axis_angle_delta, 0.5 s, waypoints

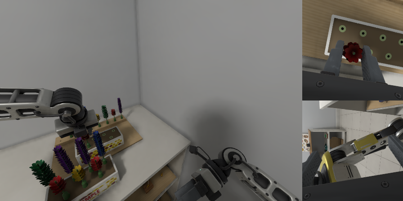R 270 -90 51, -30 85 -43, 50 -24 -83, 110. L 451 265 146, 35 25 -90, 57 -82 0, 29. Base. Camera 132 -2 456, 90 -2 -44, -3 -100 0

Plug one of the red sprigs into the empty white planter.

right position: 0.0 0.0 0.0; rotation: 0.07 -0.72 0.69 0.1
left position: 0.0 0.0 -1.3; rotation: -0.49 -0.87 -0.02 0.1; gripper: 0.1
base: 0.0 0.0 0.0
